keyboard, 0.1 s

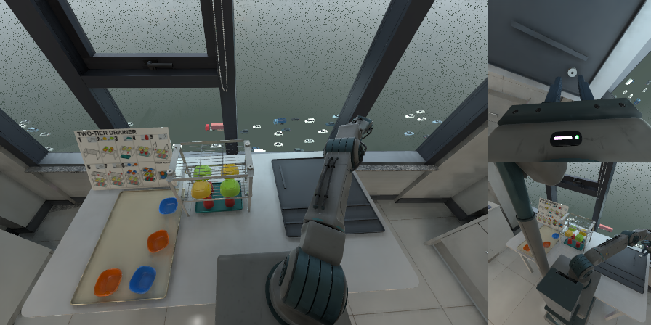R 526 729 670, 0 100 -1, -54 1 84, 31. Base. Camera 791, 0 75 66, 100 0 0

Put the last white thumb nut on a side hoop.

> a2 f6 w1
